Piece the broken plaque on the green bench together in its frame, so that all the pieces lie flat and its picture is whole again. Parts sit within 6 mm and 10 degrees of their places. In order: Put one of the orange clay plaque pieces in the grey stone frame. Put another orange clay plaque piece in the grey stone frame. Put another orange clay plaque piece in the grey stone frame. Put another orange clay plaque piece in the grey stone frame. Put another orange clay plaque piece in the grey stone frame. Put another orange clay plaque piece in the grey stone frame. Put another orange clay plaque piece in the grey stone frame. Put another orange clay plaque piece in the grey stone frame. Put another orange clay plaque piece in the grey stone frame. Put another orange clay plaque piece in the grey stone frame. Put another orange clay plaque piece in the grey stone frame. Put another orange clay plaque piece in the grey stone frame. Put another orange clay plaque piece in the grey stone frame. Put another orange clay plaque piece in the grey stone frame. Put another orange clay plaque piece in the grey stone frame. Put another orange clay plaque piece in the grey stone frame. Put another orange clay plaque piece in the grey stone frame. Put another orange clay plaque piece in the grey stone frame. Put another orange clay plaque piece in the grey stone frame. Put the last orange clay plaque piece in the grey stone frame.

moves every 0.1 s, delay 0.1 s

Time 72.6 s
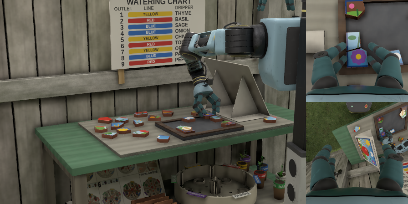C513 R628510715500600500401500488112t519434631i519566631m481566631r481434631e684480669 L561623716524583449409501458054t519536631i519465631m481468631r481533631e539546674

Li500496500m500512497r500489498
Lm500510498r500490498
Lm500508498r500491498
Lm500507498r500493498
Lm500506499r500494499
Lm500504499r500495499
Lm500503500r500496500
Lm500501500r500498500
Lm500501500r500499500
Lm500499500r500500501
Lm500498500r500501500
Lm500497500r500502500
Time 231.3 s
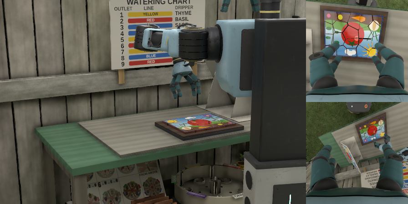C513 R586510692500600500401500486112t519434631i519566631m481566631r481434631e643479647 L535598701520592467415500447080t519548631i519452631m481452631r481548631e494535649

hold
hold
L501499499
hold
hold
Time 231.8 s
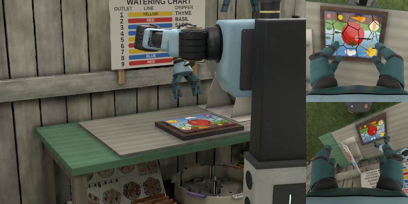C513 R586510692500600500401500486112t519434631i519566631m481566631r481434631e643479647 L535598701520592467415499447080t519548631i519452631m481452631r481548631e494535649

hold
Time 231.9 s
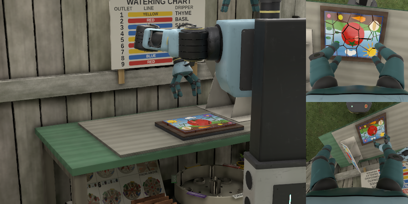C513 R586510692500600500401500486112t519434631i519566631m481566631r481434631e643479647 L535598701520592467415499447080t519548631i519452631m481452631r481548631e495535649

L501500499
hold
hold
L501499499
done
